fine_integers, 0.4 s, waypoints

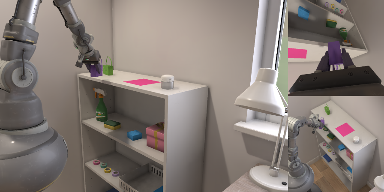R 477 243 1116, 52 38 -76, -59 81 0, 37. Camera -189 -866 1288, 66 72 -24, 74 -68 0
47739,24342,111574,-7623,23412,2846,3692

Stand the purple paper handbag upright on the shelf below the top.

45623,16815,96412,-3049,23902,1141,3433
